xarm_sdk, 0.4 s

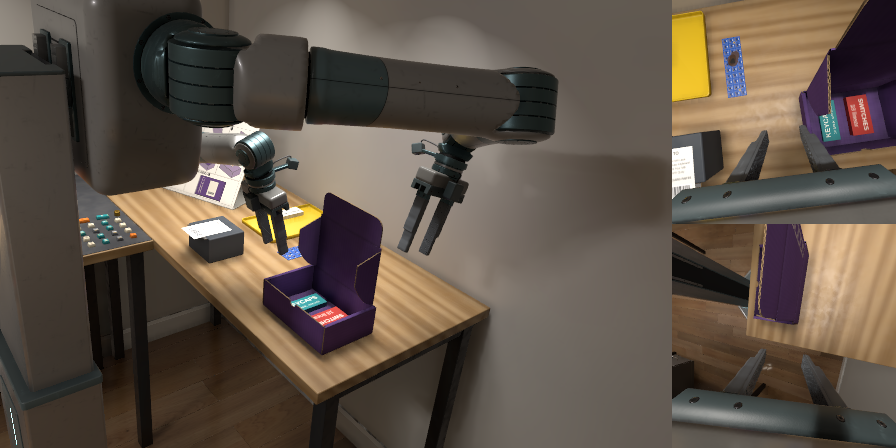R 567 -222 242, -34 0 -94, 94 -1 -34, 66. L 445 113 129, 27 0 -96, -1 -100 0, 57. Base. Camera -283 -891 766, 62 67 -42, 76 -64 10
right.set_servo_cartesian([567.5, -222.4, 242.3, -160.2, 0.1, 89.2])
right.set_gripper_position(435)
left.set_servo_cartesian([444.7, 113.4, 129.3, 179.8, -15.7, -0.5])
left.set_gripper_position(378)
base.move(0.0, 0.0, 0.0)

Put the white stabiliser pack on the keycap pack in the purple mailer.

right.set_servo_cartesian([567.4, -222.7, 242.5, -160.2, 0.2, 89.2])
left.set_servo_cartesian([511.8, 233.2, 128.2, 180.2, -17.0, -0.5])
base.move(-0.1, 0.0, 0.0)
